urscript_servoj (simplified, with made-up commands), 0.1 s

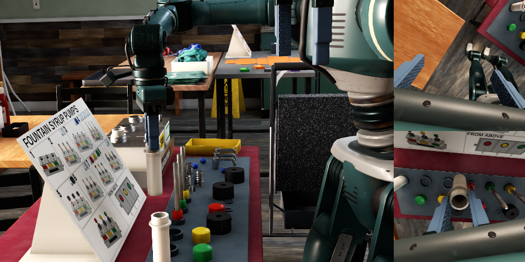R joints 89 27 -96 97 88 -83 73, 457 -80 194, 1 0 -100, -5 -100 0, 29. L joints -4 113 26 120 121 -96 38, 321 340 410, 0 0 -100, 0 -100 0, 110. Torso joints 477. Base. Camera 679 1116 499, -25 -94 -23, -96 26 -3
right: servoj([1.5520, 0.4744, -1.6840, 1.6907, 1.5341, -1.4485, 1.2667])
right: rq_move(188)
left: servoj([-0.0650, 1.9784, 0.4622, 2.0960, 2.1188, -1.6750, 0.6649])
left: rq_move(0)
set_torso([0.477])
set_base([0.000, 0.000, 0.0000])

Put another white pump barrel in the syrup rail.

right: servoj([1.5776, 0.6261, -1.6686, 1.7723, 1.5534, -1.4776, 1.1754])
right: rq_move(255)
left: servoj([-0.0661, 1.9756, 0.4595, 2.0996, 2.1142, -1.6725, 0.6664])
set_torso([0.479])
set_base([0.000, 0.000, -0.0001])
